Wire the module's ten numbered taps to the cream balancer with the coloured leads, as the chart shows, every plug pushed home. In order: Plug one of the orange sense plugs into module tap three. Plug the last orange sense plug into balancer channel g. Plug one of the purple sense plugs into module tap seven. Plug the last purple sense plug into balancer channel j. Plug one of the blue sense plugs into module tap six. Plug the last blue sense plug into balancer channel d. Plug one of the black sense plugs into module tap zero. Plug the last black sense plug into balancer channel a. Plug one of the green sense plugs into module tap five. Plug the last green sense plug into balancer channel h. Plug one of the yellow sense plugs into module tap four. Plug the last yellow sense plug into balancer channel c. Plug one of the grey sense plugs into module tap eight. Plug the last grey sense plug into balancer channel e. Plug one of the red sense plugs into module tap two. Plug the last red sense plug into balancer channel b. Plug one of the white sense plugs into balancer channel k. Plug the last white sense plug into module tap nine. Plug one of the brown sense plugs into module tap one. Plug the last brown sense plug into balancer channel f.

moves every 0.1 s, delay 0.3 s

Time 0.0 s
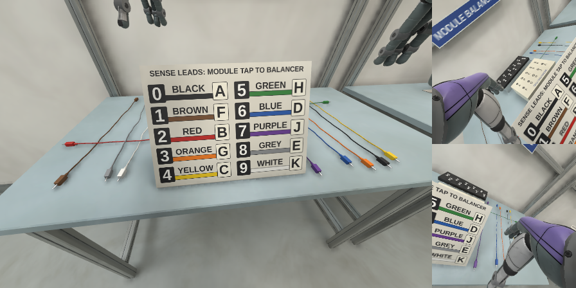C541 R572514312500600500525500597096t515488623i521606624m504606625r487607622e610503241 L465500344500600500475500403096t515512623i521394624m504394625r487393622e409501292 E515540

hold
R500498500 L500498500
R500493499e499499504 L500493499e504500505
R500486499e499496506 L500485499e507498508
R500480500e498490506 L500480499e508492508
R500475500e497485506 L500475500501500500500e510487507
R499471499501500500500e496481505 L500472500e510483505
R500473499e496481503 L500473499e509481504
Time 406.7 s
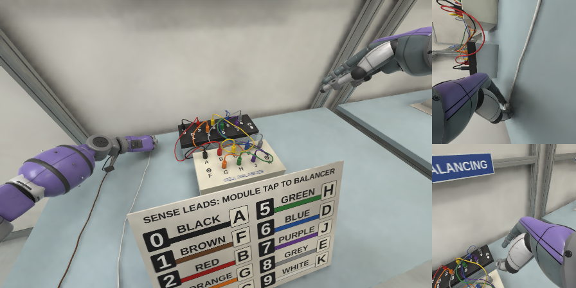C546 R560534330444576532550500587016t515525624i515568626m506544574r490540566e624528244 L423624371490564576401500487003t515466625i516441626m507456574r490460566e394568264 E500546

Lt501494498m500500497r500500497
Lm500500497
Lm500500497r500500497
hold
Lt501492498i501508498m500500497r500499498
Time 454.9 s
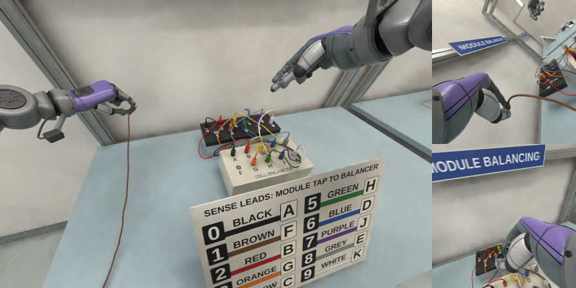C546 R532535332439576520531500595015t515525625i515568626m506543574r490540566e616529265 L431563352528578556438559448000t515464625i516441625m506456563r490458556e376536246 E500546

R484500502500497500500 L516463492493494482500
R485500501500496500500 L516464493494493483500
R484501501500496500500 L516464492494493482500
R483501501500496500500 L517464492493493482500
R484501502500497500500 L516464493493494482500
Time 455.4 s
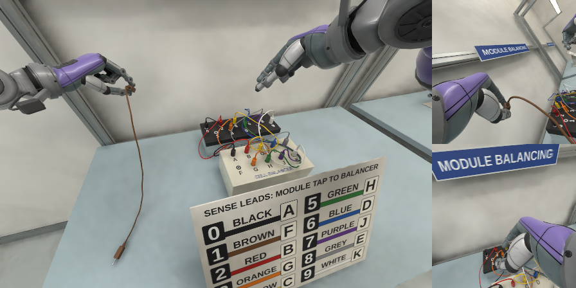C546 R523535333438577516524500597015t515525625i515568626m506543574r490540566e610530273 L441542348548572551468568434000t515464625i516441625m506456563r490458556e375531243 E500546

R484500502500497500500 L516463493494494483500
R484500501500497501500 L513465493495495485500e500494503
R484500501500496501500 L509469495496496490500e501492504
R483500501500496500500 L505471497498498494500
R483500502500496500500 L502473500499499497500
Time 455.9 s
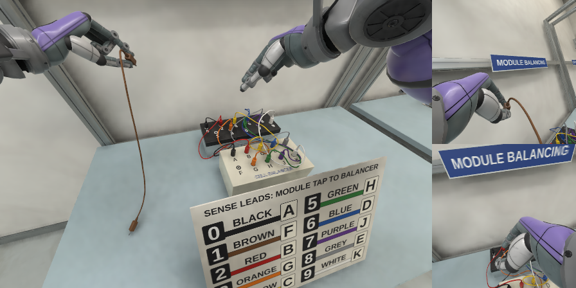C546 R515535334437577512519500598015t515525625i515568626m506543574r490540566e606530278 L449524344561562550493567426000t515464625i516441625m506456563r490458556e375529243 E500546

R483501501500496500500 L500474501
R484501501500497500500 L499473500
R484500501501497500500 L500473499
R484500502501497500500 L500473500
R484500502500496500500 L500472500
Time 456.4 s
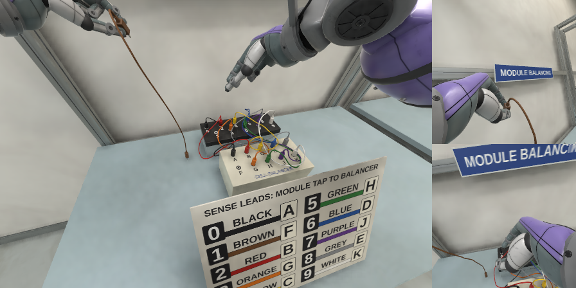C546 R506535334436577507512500599015t515525625i515568626m506543574r490540566e600530285 L451508343564558550501564424000t515464625i516441625m506456563r490458556e376525247 E500546

R484500501500496500500 L500466500
R484500501500496500500e494500506 L500459500e507484513
R484500501500497500500e490498508 L500452500e509479515
R484500502500497500500e489498508 L500447500
R483501502500497500500 L500445500
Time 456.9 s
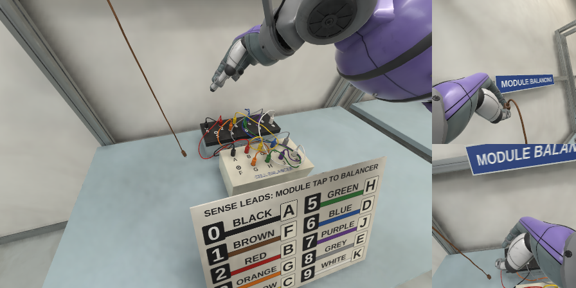C546 R498536335436577503505500600015t515525625i515568626m506543574r490540566e594530289 L451492343565558549500564424000t515464625i516441625m506456563r490458556e378520252 E500546

R483500501500496501500 L500443500
R484501501500496500500 L499444501
R485500501500497500500 L500444500
R484500502500497500500 L500444500
R484501501500497500500 L500444500e528462512
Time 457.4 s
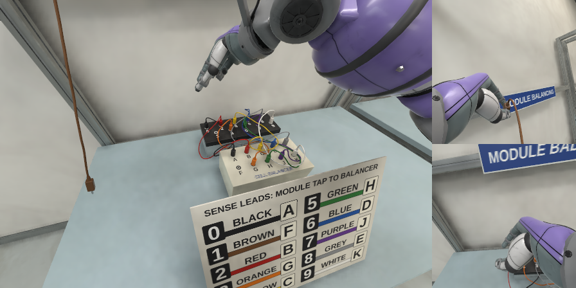C546 R490536335436577499499500600015t515525625i515568626m506543574r490540566e589529293 L451466343565558549500564423000t514464625i516441625m506456563r490458556e384510260 E500546

R483501501500496500500 L500443500t503485495m500499500r500499499e532460509
R485500501500496501500 L500447499e534461506
R488500501 L500458499
R492500501501499500500 L500471500501499500500
R496500501 L499486501
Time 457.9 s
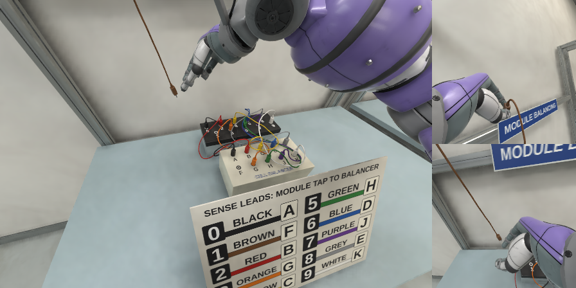C546 R481536335436577495493501600015t515525625i515568626m506543574r490540566e583529296 L450437343565559549500564423001t515464625i516441625m506455563r490457556e398492268 E500546

L499495501
hold
hold
hold
hold
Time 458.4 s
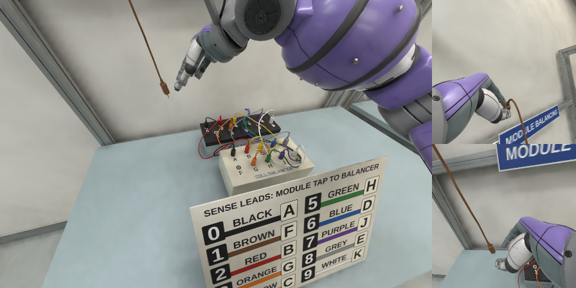C546 R478536336436577495491500600015t515525625i515568626m506543574r490540566e580529298 L450427343564558549500564424001t515464625i516441625m506455563r490457555e408482269 E500546

L500500500
hold
hold
hold
hold
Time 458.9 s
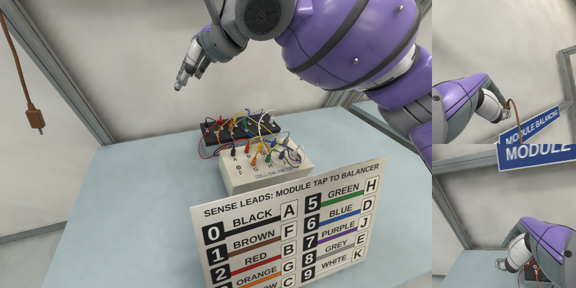C546 R478536336436577495491500600015t515525625i515568626m506543574r490540566e580529298 L450427343564558550501565424001t515464625i516441625m506455563r490457555e408482269 E500546

hold
hold
hold
hold
hold
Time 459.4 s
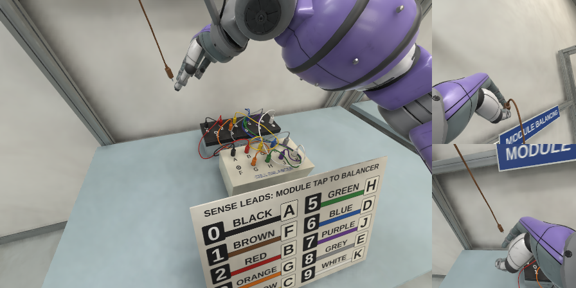C546 R478536336436577495491500600015t515525625i515568626m506543574r490540566e580529298 L450427343564558550501565424001t515464625i516441625m506455563r490457555e408482269 E500546

hold
hold
hold
hold
hold
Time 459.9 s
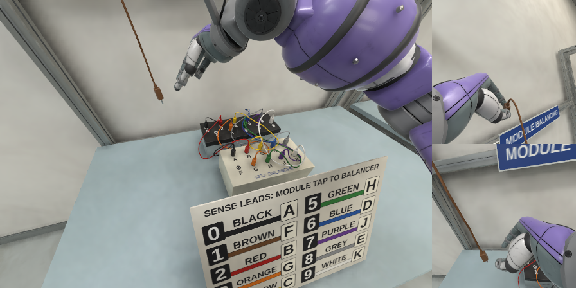C546 R478536336436577495491500600015t515525625i515568626m506543574r490540566e580529298 L450427343564558550501565424001t515464625i516441625m506455563r490457555e408482269 E500546

hold
hold
hold
hold
hold
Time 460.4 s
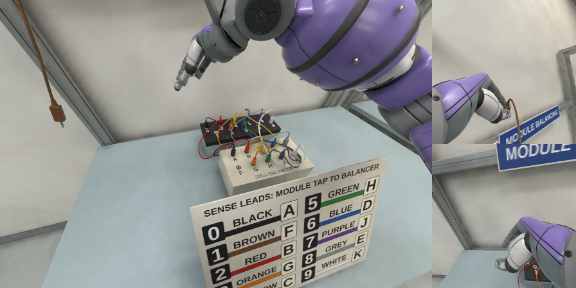C546 R478536336436577495491500600015t515525625i515568626m506543574r490540566e580529298 L450427343564558550501565424001t515464625i516441625m506455563r490457555e408482269 E500546

Lt504485495
hold
hold
hold
hold
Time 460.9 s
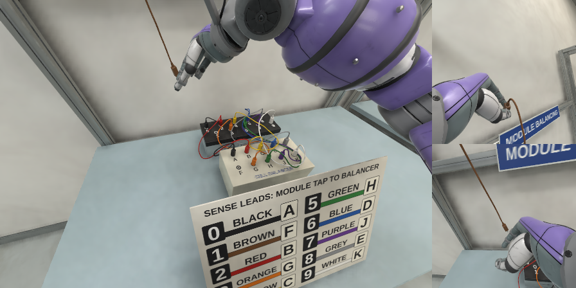C546 R478536336436577495491500600015t515525625i515568626m506543574r490540566e580529298 L450427343564558550501565424001t516464625i516441625m506455563r490457555e408482269 E500546

hold
hold
hold
hold
hold
